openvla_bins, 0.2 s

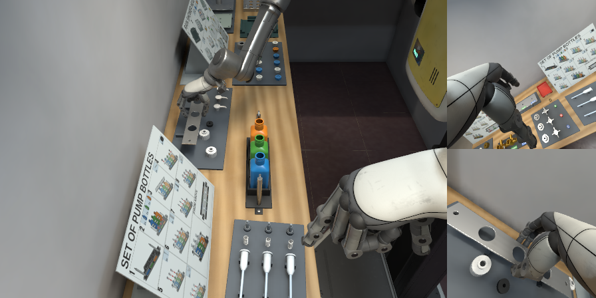R -102 -129 1321, -1 71 71, -100 -7 5, 44, tips 14 21 134, 26 80 135, 7 81 135, -11 44 66. L 159 102 417, 4 71 70, 100 0 -6, 74, tips 9 10 133, 16 -112 134, 6 -47 80, -11 -44 72. Base. Camera 1760, -4 -71 -70

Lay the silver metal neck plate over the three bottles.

151 132 99 128 128 128 71 129 128 128 128 128 128 128 128 128 128 129 127 128 128 128 128 128 128 181 128 128 128 128 128 128 128 128 128 128 128 128 128 128 128
